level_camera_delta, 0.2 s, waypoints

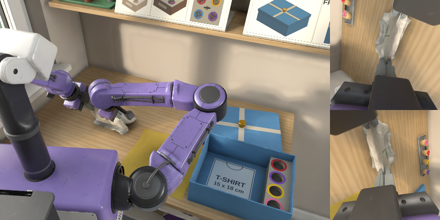R -172 727 848, 8 84 53, 38 -52 77, 5. L -283 726 892, 30 84 45, -25 52 -82, 5. Base. Camera 841, 1 64 77, 100 -1 0

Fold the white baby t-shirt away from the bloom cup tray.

R493505483498500501495 L493505483498500500495 B500500500
